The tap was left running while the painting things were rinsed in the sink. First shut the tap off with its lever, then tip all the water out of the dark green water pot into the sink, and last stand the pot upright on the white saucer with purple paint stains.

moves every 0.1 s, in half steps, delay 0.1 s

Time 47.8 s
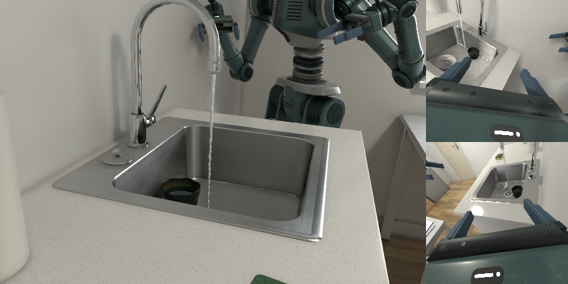C520 R504525579512539409401507490110e531563659 L574516514409542494492496600110e662544558

hold
R500504500 L500504500
R500514500e500514500 L500514500e500514500
R500530500e498530499 L500528500e501530498
R500542500e500542500 L500542500e501542498
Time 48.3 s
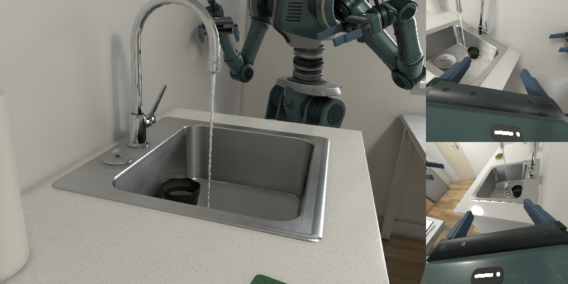C520 R504527579512539409401507490110e531564659 L574519514409542494492496600110e661545559

R500550500e505546504 L500550500e498546506
R500554500e509546507 L500554500e497548510
R500548500e503544503 L500548500e498544506
R500542500e500542500 L500544500e500542500
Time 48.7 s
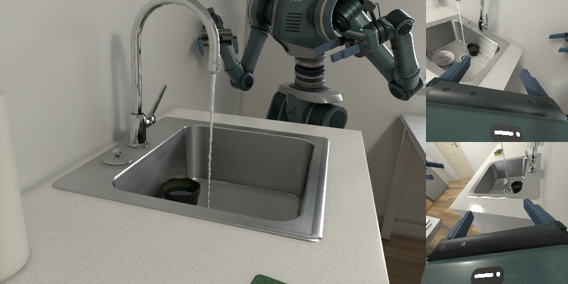C520 R504538579512539409401507490110e532574660 L574529514409542494492496600110e661554560

R500542500e498542499 L500542500e501542498
R500542500e498542499 L500540500e501542498
R500540500e498542499 L500540500e501542498
R500540500e501542498 L500542500e500542500
